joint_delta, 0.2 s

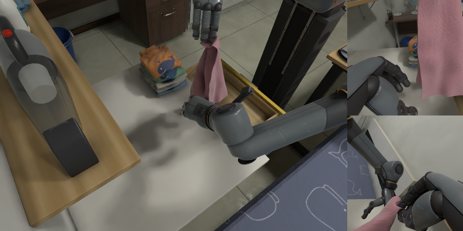R joints 67 58 -62 132 49 -55 50, 503 52 1110, 17 20 -97, 66 71 26, 0, tips 16 41 122, 24 55 124, 6 56 124, -13 51 121. L joints 55 51 -72 62 -48 67 123, 550 125 897, -43 -18 -88, -38 93 0, 39, tips 17 -19 123, 26 -74 125, 6 -74 124, -15 -74 121. Torso joints 687. Base. Camera 879 423 1496, -34 -47 -82, -81 58 0

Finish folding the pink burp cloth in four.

Rt502513495i499491497m500496498r500501500 L487511499539496481516499t500499500i500500500m500500500r500500500 B500500500
